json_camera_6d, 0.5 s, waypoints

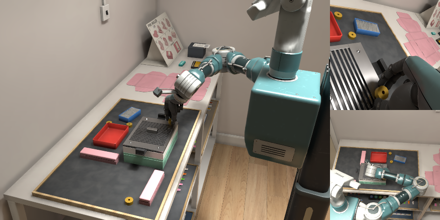R 25 37 1254, -3 88 48, -31 -46 83, 22, tips 15 28 125, 24 65 125, 6 65 125, -10 40 66, -22 39 59. Base. Camera 743, 2 -88 -48
{"arm": {"position": [0.025, 0.037, 1.254], "rotation": [-0.950, 0.128, -0.286, -0.312, -0.460, 0.831], "gripper": 0.022, "thumb": [0.015, 0.028, 0.125], "index": [0.024, 0.065, 0.125], "middle": [0.006, 0.065, 0.125], "ring": [-0.010, 0.040, 0.066], "little": [-0.022, 0.039, 0.059]}, "base": [0.000, 0.000, 0.000]}

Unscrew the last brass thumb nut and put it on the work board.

{"arm": {"position": [0.026, 0.037, 1.255], "rotation": [-0.821, 0.255, -0.511, -0.571, -0.401, 0.717], "gripper": 0.004, "thumb": [0.017, 0.046, 0.119], "index": [0.022, 0.057, 0.123], "middle": [0.006, 0.057, 0.122], "ring": [-0.010, 0.040, 0.063], "little": [-0.021, 0.039, 0.057]}, "base": [0.000, 0.000, -0.001]}
